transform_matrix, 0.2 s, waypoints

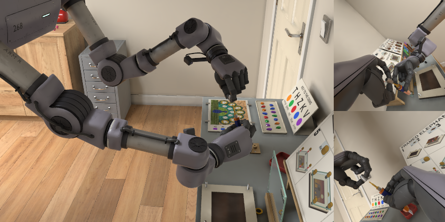R 641 73 192, -1 98 -19, 91 8 40, 8, tips 15 34 124, 21 58 125, 5 57 125, -12 43 56, -28 40 51. L 619 97 254, 35 -24 -90, -49 78 -40, 2, tips 15 -33 108, 22 -57 109, 5 -45 63, -12 -42 56, -28 -39 51. Base. Camera 703 -782 712, -27 83 -49, 96 29 -3
right matrix: -0.404 0.915 -0.007 0.641 0.173 0.084 0.981 0.073 0.898 0.395 -0.193 0.192; gripper: 0.008; thumb: 0.015 0.034 0.124; index: 0.021 0.058 0.125; middle: 0.005 0.057 0.125; ring: -0.012 0.043 0.056; little: -0.028 0.040 0.051
left matrix: -0.799 -0.487 0.354 0.619 -0.580 0.779 -0.238 0.097 -0.159 -0.395 -0.905 0.254; gripper: 0.002; thumb: 0.015 -0.033 0.108; index: 0.022 -0.057 0.109; middle: 0.005 -0.045 0.063; ring: -0.012 -0.042 0.056; little: -0.028 -0.039 0.051
base: 0.000 0.000 0.000

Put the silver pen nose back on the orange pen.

right matrix: -0.404 0.915 -0.007 0.640 0.173 0.084 0.981 0.073 0.898 0.395 -0.193 0.192; gripper: 0.000; thumb: 0.019 0.069 0.107; index: 0.020 0.042 0.118; middle: 0.005 0.037 0.113; ring: -0.012 0.042 0.056; little: -0.027 0.040 0.051
left matrix: -0.800 -0.470 0.373 0.621 -0.578 0.770 -0.268 0.094 -0.162 -0.431 -0.888 0.249; gripper: 0.001; thumb: 0.016 -0.039 0.105; index: 0.022 -0.051 0.107; little: -0.027 -0.039 0.052
